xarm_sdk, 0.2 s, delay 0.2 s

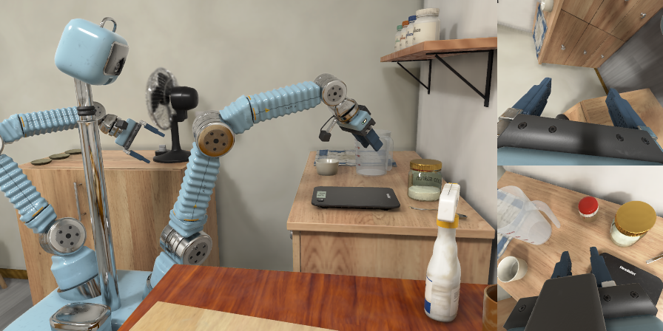R 228 -722 143, 46 -53 -71, -79 -61 -7, 35. L 325 0 116, 40 -72 -57, -37 44 -82, 94. Camera -916 -621 341, 95 22 -22, 21 -98 -4
right.set_servo_cartesian([228.0, -721.6, 143.2, -174.5, -44.2, -56.4])
right.set_gripper_position(315)
left.set_servo_cartesian([325.0, 0.3, 116.5, -124.6, -5.2, -147.0])
left.set_gripper_position(850)

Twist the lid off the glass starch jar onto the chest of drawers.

right.set_servo_cartesian([195.5, -779.4, 144.0, -178.0, -44.5, -69.7])
right.set_gripper_position(845)
left.set_servo_cartesian([325.0, 0.2, 116.5, -124.6, -5.2, -147.0])
